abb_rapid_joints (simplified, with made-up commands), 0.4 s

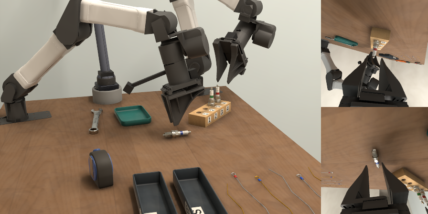R joints 51 50 48 66 91 -31, 396 76 850, 18 20 -96, -98 17 -15, 38. L joints -40 -16 133 78 36 -107, 248 311 896, 40 -72 -57, 87 50 -1, 34. Camera 1345 -323 1234, -88 34 -32, 37 93 -3
T_ROB_R: MoveAbsJ [50.9,50.4,48.4,65.6,90.5,-30.5], v10, fine, tool0;
T_ROB_R: g_MoveTo 38.1;
T_ROB_L: MoveAbsJ [-39.9,-16.2,133.1,77.9,36.4,-107.2], v10, fine, tool0;
T_ROB_L: g_MoveTo 34.2;

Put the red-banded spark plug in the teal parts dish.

T_ROB_R: MoveAbsJ [50.9,49.9,53.0,61.8,89.8,-31.2], v50, fine, tool0;
T_ROB_L: MoveAbsJ [-36.6,-18.3,135.4,72.2,35.8,-101.0], v60, fine, tool0;
